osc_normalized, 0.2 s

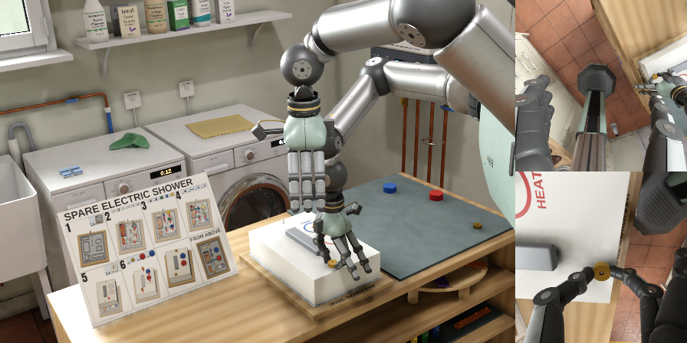R 423 -289 117, 1 0 -100, -69 73 0, 17, tips 0 -17 144, 23 95 136, 0 17 146, -23 97 134. L 483 -29 439, 0 0 -100, 0 -100 0, 126, tips 0 76 145, 23 -74 147, 0 -74 147, -23 -74 147. Base. Camera 494 999 903, 7 -92 -38, -100 -5 -6

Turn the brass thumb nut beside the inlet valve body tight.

[-0.004, 0.001, -0.005, 0.006, 0.000, -0.332, 0.97, 0.000, 0.010, 0.001, 0.000, -0.028, 0.016, 0.000, -0.008, 0.001, 0.000, -0.030, 0.019, 0.000, 0.000, 0.000, 0.000, 0.000, 0.000, -1.00, 0.000, 0.000, 0.000, 0.000, 0.000, 0.000, 0.000, 0.000, 0.000, 0.000, 0.000, 0.000, 0.000, 0.000, 0.000]
